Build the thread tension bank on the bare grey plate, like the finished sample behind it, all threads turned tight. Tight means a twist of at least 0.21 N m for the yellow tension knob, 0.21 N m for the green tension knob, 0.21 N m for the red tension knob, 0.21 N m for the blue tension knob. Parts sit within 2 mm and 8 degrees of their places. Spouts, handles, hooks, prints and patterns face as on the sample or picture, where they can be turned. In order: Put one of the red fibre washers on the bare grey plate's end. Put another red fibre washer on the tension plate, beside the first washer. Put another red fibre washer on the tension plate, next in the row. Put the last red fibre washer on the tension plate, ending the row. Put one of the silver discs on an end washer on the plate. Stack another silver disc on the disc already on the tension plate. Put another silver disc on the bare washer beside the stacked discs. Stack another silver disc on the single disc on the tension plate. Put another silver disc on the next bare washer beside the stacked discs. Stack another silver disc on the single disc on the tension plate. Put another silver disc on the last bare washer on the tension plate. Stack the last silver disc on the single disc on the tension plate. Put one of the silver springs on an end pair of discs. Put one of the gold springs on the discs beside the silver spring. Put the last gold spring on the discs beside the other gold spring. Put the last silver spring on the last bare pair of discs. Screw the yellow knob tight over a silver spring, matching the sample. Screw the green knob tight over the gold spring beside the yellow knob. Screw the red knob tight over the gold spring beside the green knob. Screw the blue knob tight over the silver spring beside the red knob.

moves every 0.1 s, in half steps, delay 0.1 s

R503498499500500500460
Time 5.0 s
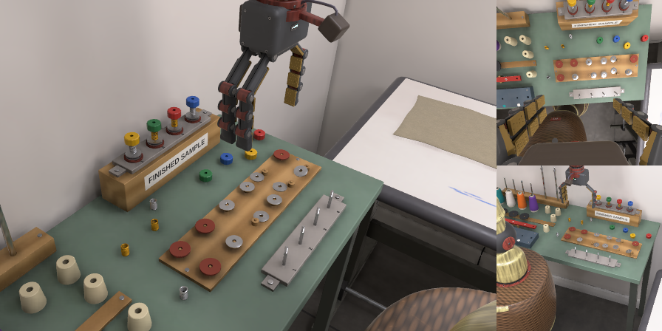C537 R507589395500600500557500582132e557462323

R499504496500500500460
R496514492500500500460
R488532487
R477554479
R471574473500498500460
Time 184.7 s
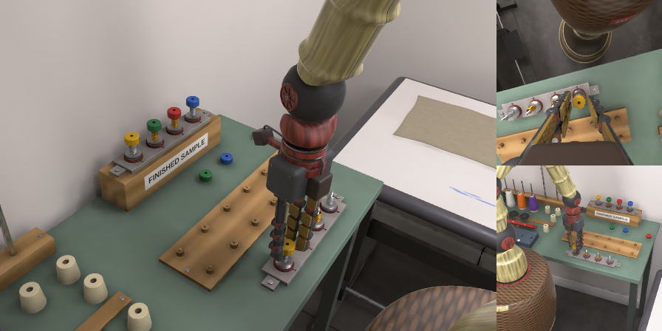C537 R520639385500600500431500428035e545477345

R501496498500400500500
R501496498500398500500
R503498499500398500500
R503498499500400500500
R502498501500400500500
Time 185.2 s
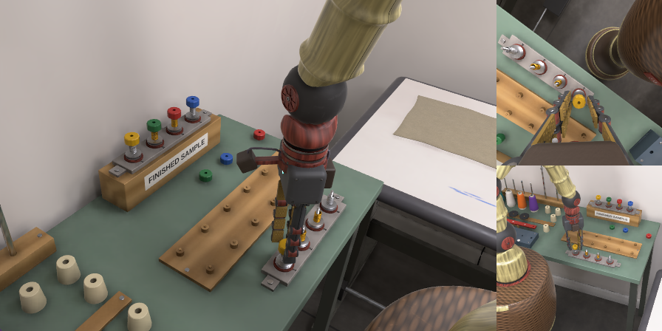C537 R520639385500600500519500402035e545477345

R502496501500398500500
R503496499500398500500
R501498498500398500500
R501498498500398500500
R501498498500398500500
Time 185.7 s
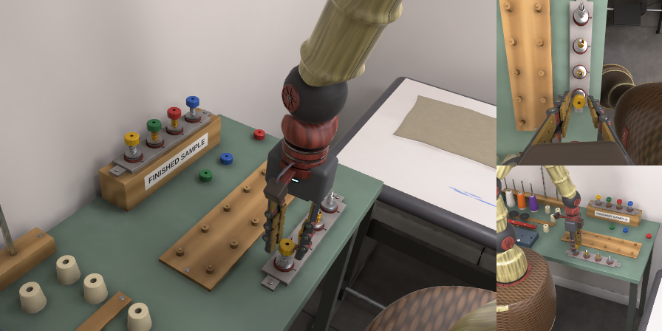C537 R520639385500600500591500459035e545477345

R502496501500400500500
R502496501500400500500
R503498499500398500500
R501498498501398498500
R501498498501398498500
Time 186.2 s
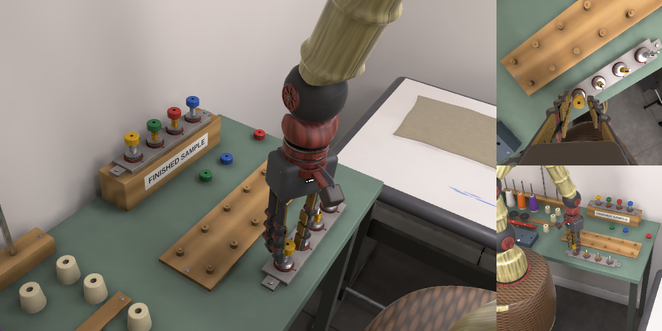C537 R520639386500600500580500560035e545477345

R500496500500398500484
R501496498500400500500
R501498498500406500500
R503498499500438500500
hold
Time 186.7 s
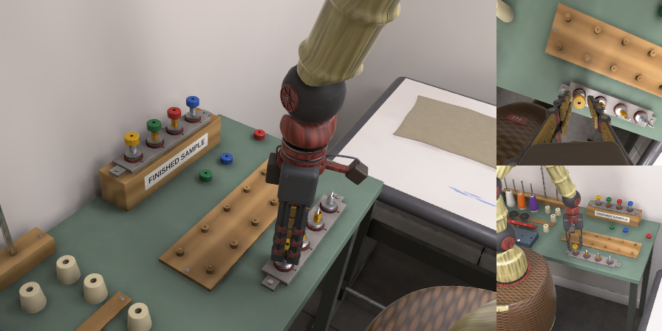C537 R520639386500600500512500599034e545477345

R501496498500508500500
R500496500500530500500
R500496500500552500500
R500496500500570500500
R500496500502586501490
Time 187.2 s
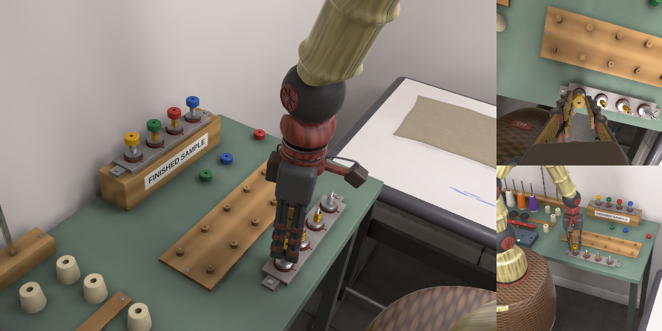C537 R520639386500600500536500593026e545477345

R500496500502598501500
R502496501502602501500
R502496501502602501500
R502496501502600501500
R502496501502600501500
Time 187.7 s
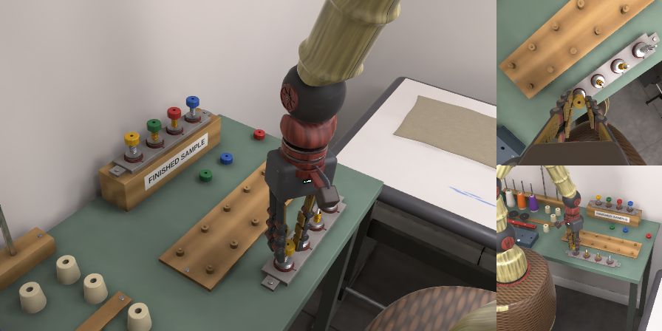C537 R520639385500600500596500528026e545477345

R502496501502602501500
R502496501502602501500
R502496501502602501500
R503496499502600501500
R503496499500592500500
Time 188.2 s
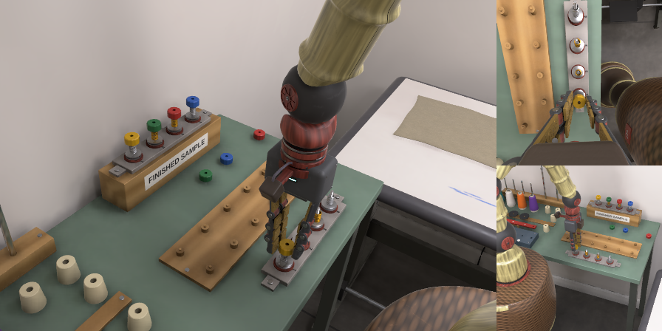C537 R520639385500600500572500431027e545477345

R503498499500582500500
R503498499500572500500
R503498499500560500500
R503498499500548500500
R503498499500538500500
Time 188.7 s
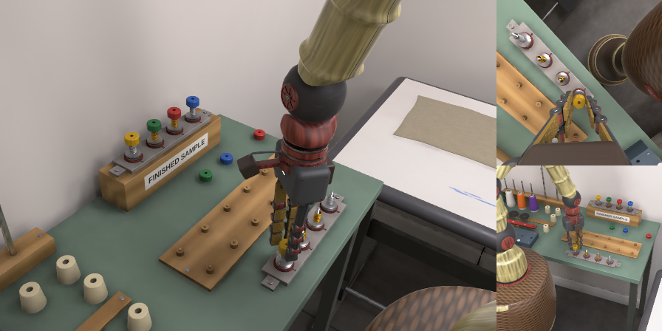C537 R520639385500600500523500403027e545477345

R503498499500528500500
R503498499500522500500
R503498499500518500500
R503498499500512500500
R503498499501508498500
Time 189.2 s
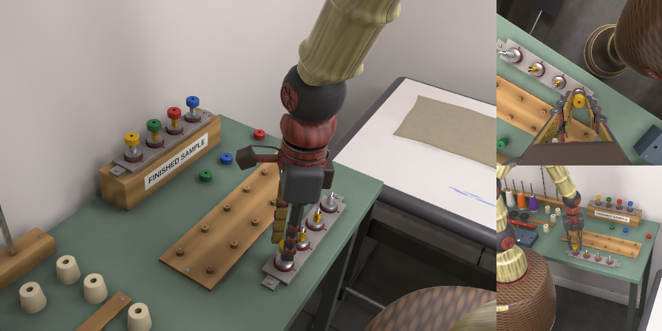C537 R520639385500600500502500400026e545477345

hold
R504498499500502500500
hold
hold
R504498499500500500511
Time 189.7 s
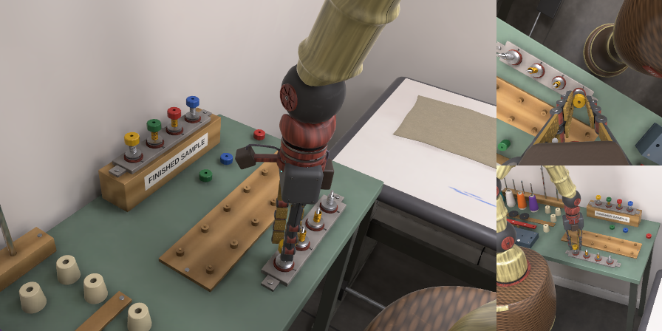C537 R520639385500600500500500400026e545477345

hold
hold
hold
hold
hold
hold
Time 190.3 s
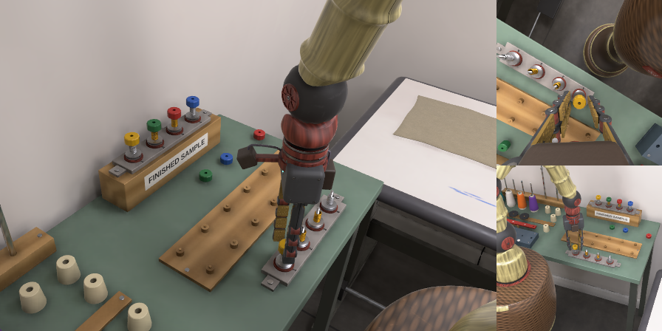C537 R520639386500600500500500400037e545477345

hold
R501496498500500500482
hold
hold
hold
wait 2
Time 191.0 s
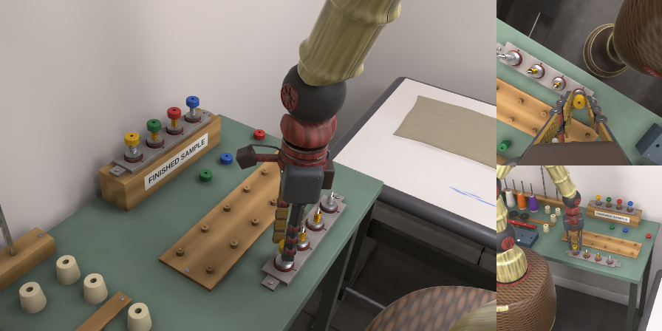C537 R520639385500600500500500400026e545477345

hold
hold
R501498498502518501490
R501498498502550501500
R503498499500568500500
R503498499500564500500
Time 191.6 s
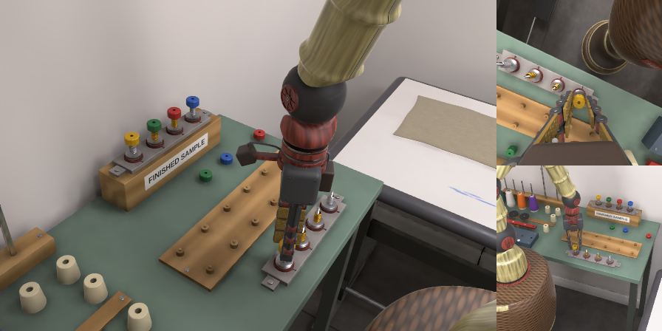C537 R520639385500600500483500401027e545477344

R503498499500552500500
R501498498500542500500
R503498499500534500500
R501498498500526500500
R503496499500520500500
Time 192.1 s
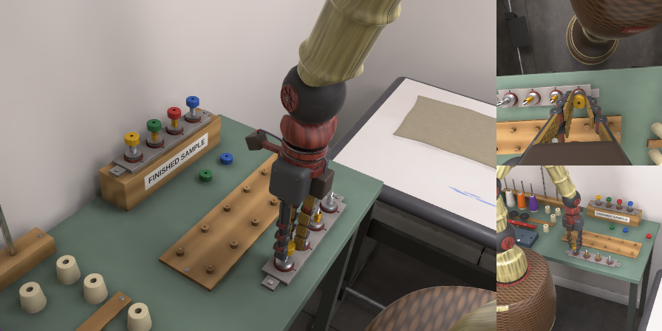C537 R520639385500600500441500419026e545477345

R503496499500514500500
R503496499500508500500
hold
hold
R503496499500502500511
hold
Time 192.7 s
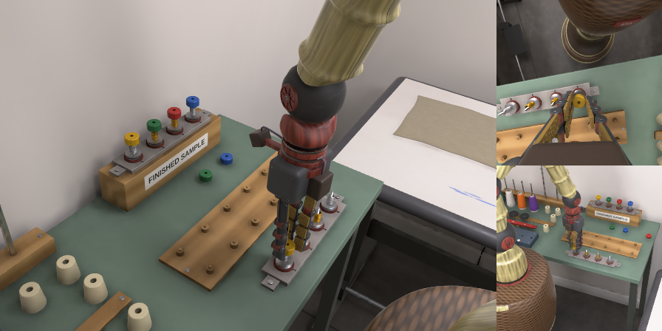C537 R520639385500600500433500425026e545477345

hold
hold
hold
R501498498
hold
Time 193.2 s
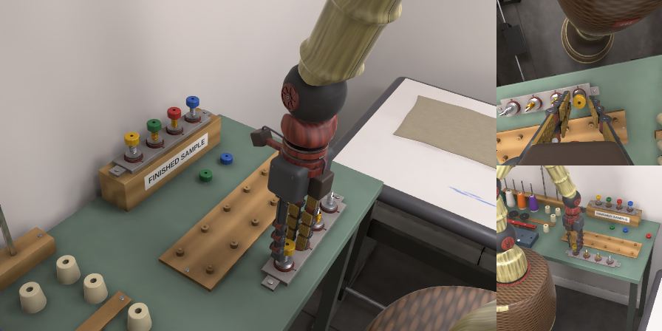C537 R520639385500600500433500426037e546477345

hold
hold
R502484501
R499470504500496500503
R490464518500474500503
R478468533500448500503
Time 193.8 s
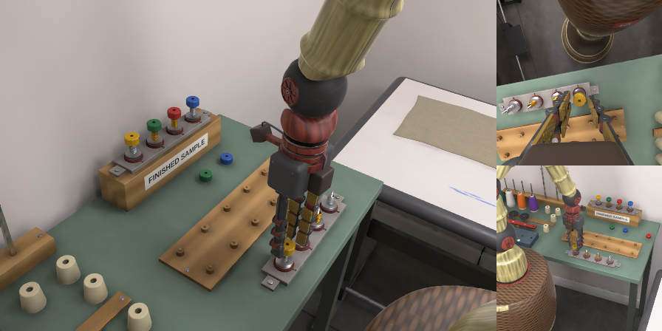C537 R520636386500600500434500425037e547476343

R468480548500426500503
R463490557500408500503
R463498557500400500500
R465498558500400500500
R465498558500400500500
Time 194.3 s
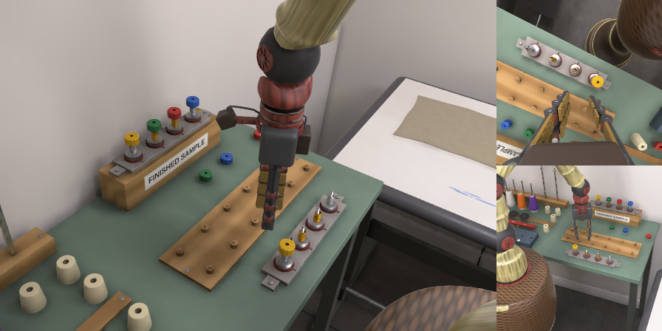C537 R511632399500600500500500400040e543477348

R463498557502400501500
R464498555501400503500
R463496557499398502500
R463498557500398500500
R463500557502400501500
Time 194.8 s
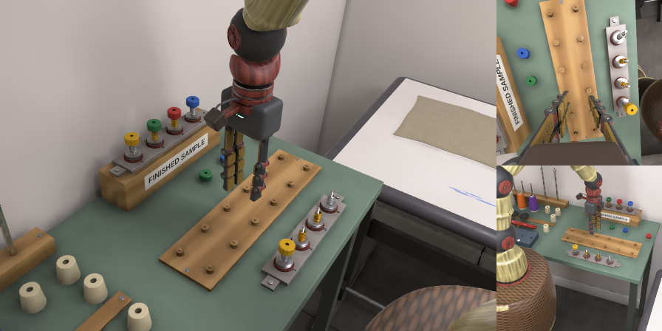C537 R501632415500600499582500442040e537483358

R463498557502400501500
R464498555502400501500
R463502557500400500500
R464506555500400500500
R465514551501402503500
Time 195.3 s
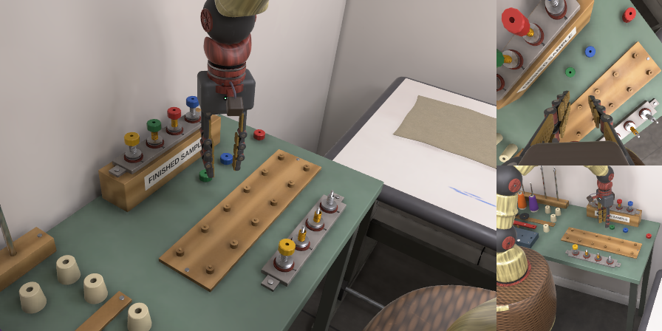C537 R489634433501600499591499542040e529493370

R469520546501410503500
R481520531502442501500
R488514517502476501500
R494504504
hold
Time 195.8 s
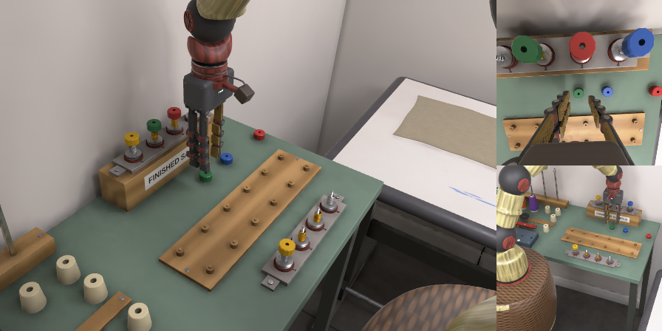C537 R483639443500600499556500583040e525499376

hold
hold
R501510496
R501524496
R501536496
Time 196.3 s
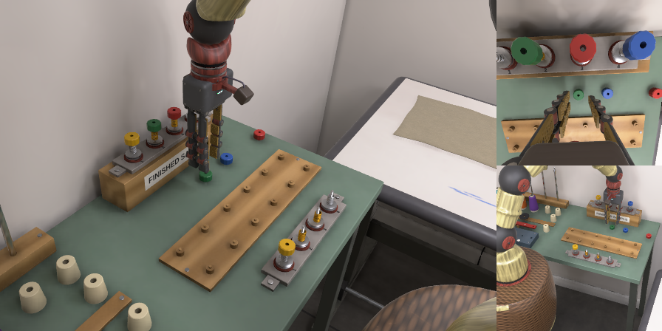C537 R483640443500600500556500583040e525500376

R501536496
R501528496
R501516496
hold
hold
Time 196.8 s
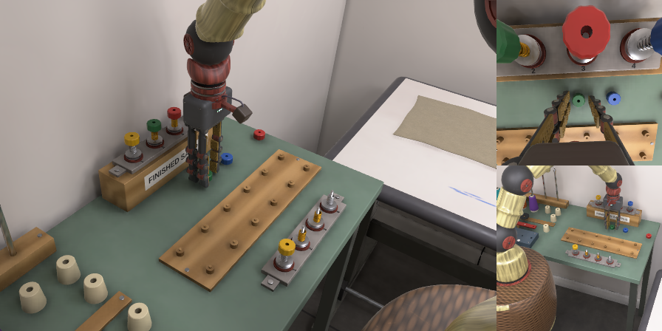C537 R483649442500600500556500583040e523505379

R499496497
R499498497500498500482
hold
R501496498
hold
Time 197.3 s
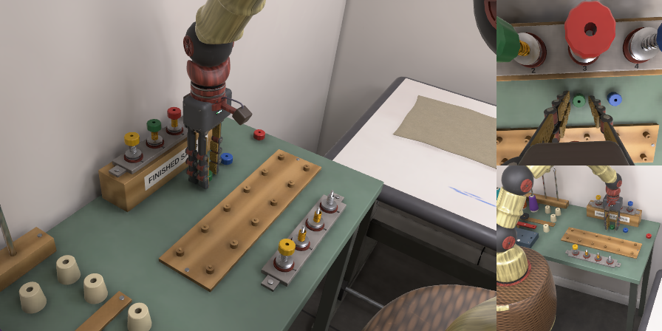C537 R483649442500600500555500584040e523505379

hold
hold
hold
R501496498500500500492
hold
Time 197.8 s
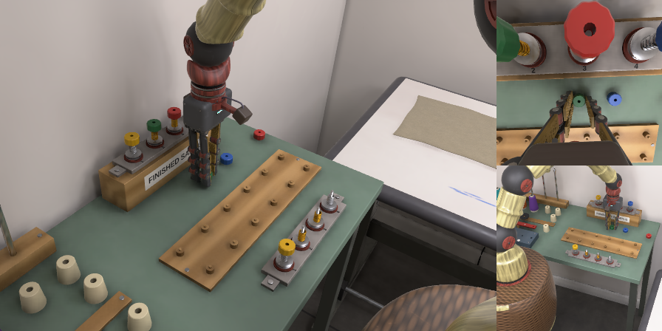C537 R483649442500600500555500584027e523505379

hold
R501496496500500500504
hold
R499496496
R499496496
hold
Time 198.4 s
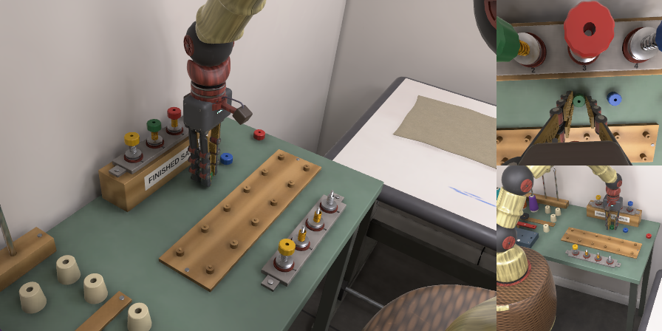C537 R483649442500600500555500584026e523505379

hold
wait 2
R501484496
R501468496
R501444498
R504428495500496500500
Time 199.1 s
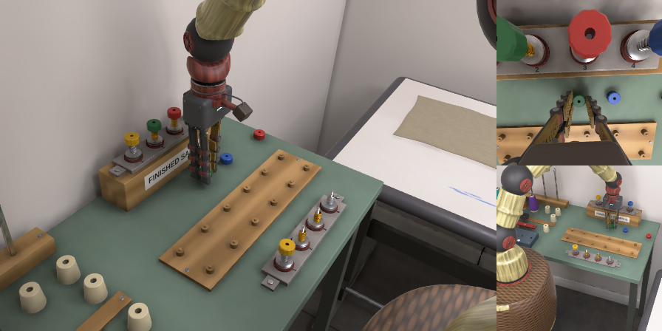C537 R483646442500600500555500584026e524503378

R514428484500470500500
R529442470500442500500
R546464453500420500500
R558482442499410497500
R565494436499406497500
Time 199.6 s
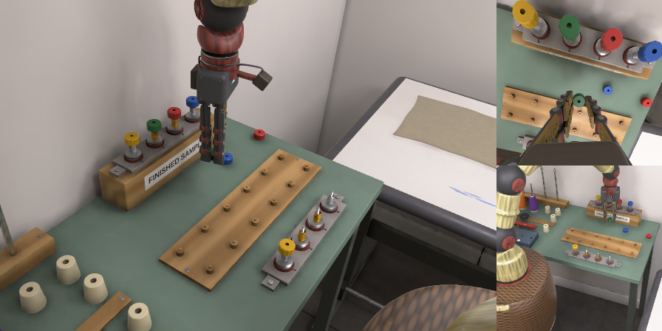C537 R489631436499600500519500598026e531491369

R563496435500404500500
R563498433498404499500
R565496434499404497500
R565496436499402497500
R563496435500402500500
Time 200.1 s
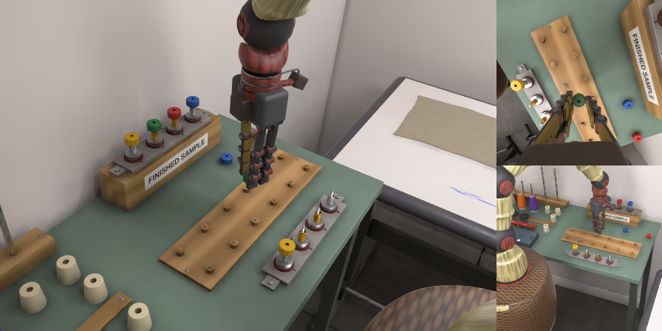C537 R509631417500600500428500569026e542480356

R563498435498404499500
R562500437498408499500
R556504441499426497500
R549508451501448498500
R533510467500472500500
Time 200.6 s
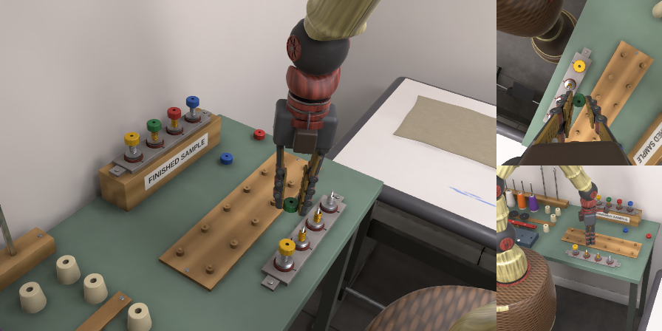C537 R524631402500600500400500501026e549476348

R517512481
R507506492
hold
hold
hold
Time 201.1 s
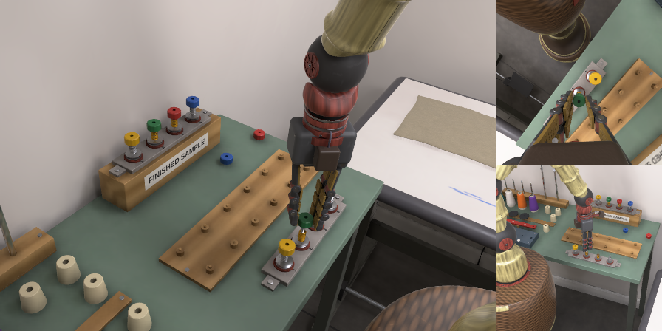C537 R528634398500600500401500489026e551476347

hold
R502498501
hold
hold
hold
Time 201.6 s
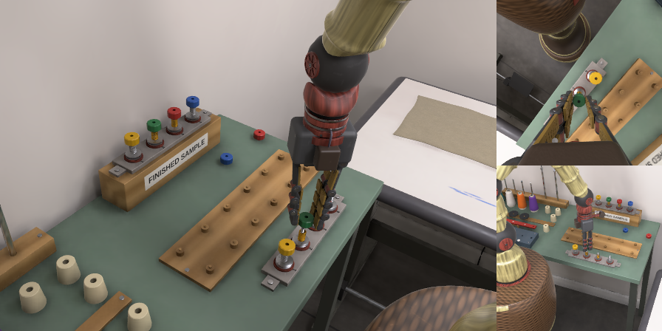C537 R528634398500600500401500489026e551476347

R500500500
R499502502
R499504502
R500506500
R501508498
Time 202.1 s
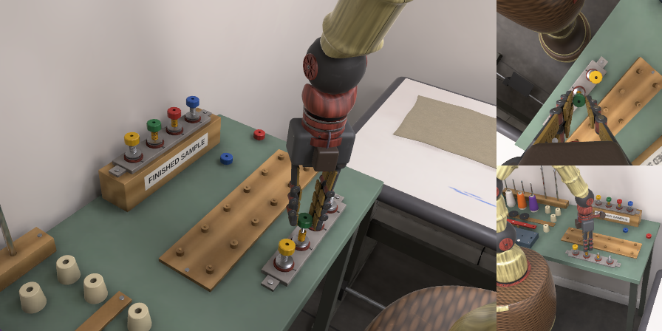C537 R528635399500600500401500489026e550477348

R501506496
hold
R501498498
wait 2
R501502498
R501506498500502500500
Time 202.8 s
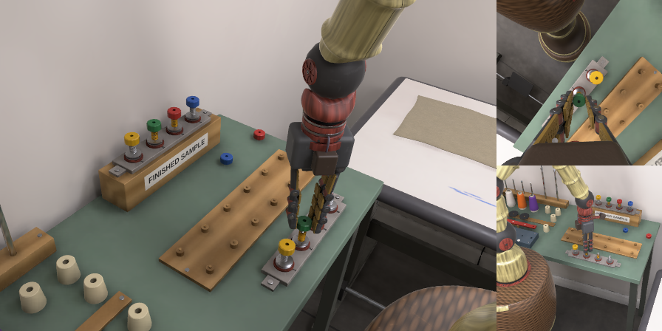C537 R528637399500600500401500489026e550478350

R501504498500514500500
R501502498500530500500
R501502498500550500500
R501502498500570500500
R501502498500590500500
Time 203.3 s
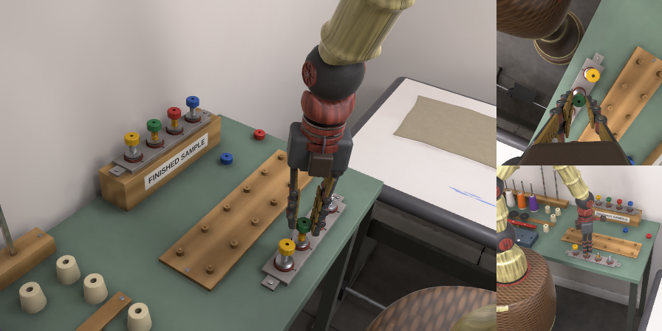C537 R528638399500600500401500511026e549478351

R501502498500604500500
R501502498500608500500
R501502498502610501500
R501502498502610501500
R501502498500610500500
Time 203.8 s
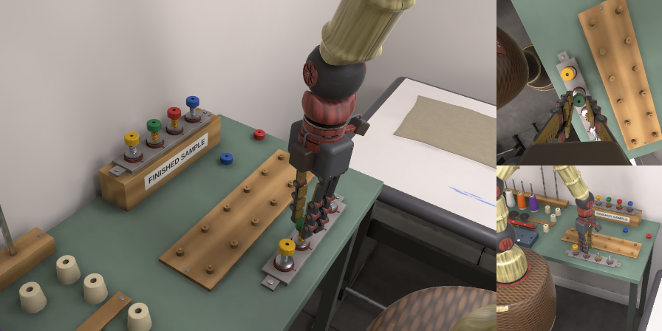C537 R529638398500600500450500587026e550478350

R501502498500610500500
R501502498500610500500
R501502498502608501500
R501502498502608501500
R501502498502610501500
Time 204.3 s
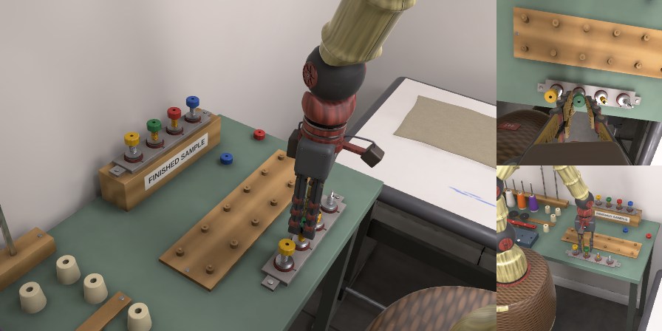C537 R529638398500600500548500588026e550478350

R500502500500610500500
R500502500500610500500
R500502500502610501500
R500502500502610501500
R500500500502608501500
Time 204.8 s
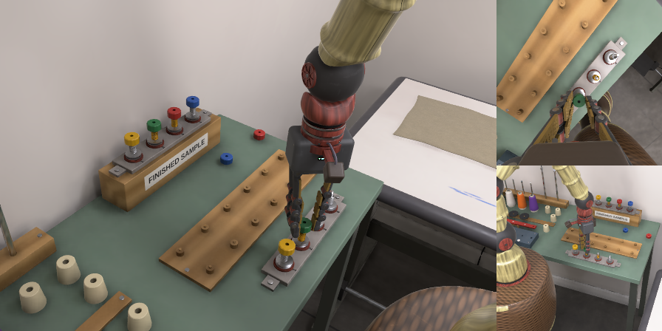C537 R529638398500600500600500504026e549478350

R500500500502608501500
R500500500502610501500
R500500500502610501500
R502500501502610501500
R502500501502610501500
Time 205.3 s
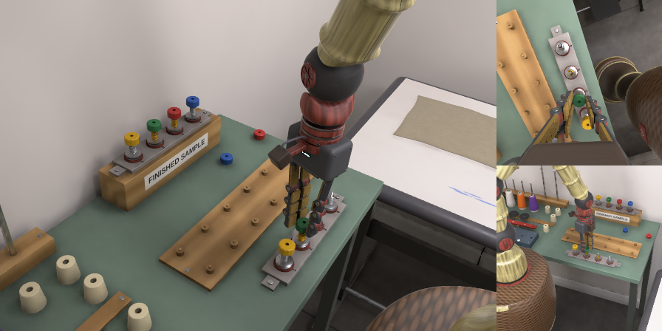C537 R528638398500600500556500417026e549478350

R502500501502610501500
R502500501502610501500
R502500501502610501500
R503500499502610501500
R503500499500602500510
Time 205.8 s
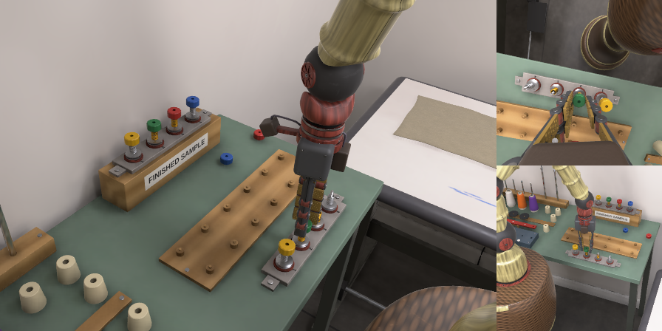C537 R528638398500600500458500409026e549478350

R503500499500566500509
R501500498501526498500
hold
hold
hold
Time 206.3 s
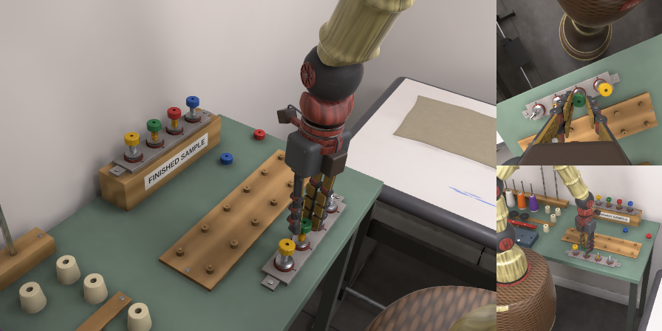C537 R528638398500600500419500441028e549479350

hold
hold
hold
R501498498500454500500
R501498498500408500500
R501498496500392500500
